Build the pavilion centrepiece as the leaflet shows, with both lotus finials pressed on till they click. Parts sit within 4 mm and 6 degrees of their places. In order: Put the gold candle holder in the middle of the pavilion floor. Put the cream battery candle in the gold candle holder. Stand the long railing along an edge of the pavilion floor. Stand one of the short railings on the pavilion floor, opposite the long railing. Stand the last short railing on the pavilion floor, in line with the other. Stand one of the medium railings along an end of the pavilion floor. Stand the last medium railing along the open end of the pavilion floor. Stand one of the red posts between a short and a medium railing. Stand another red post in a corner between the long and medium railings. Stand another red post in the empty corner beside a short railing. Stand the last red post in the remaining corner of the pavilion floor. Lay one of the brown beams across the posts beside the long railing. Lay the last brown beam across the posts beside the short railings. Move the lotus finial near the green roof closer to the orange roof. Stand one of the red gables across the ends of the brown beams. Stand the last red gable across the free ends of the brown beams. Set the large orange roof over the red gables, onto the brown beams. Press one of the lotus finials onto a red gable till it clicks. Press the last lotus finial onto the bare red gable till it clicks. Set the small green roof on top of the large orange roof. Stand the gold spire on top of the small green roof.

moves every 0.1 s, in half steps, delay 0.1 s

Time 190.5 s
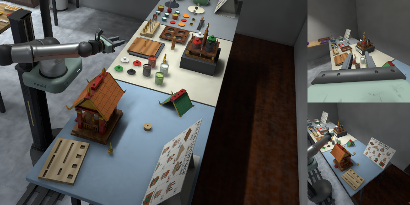C541 R481727627573511568568500427037e353718558

R522502495495500506500
R546506492487498512500
R570512489480496520500
R585518486477496525500
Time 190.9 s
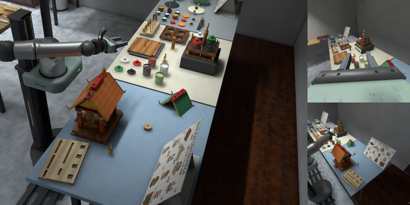C541 R486728626572518568569500427046e358711560

R591532483477498525500
R589548481477498525500
R586560481477498525500
R582568483475498523500
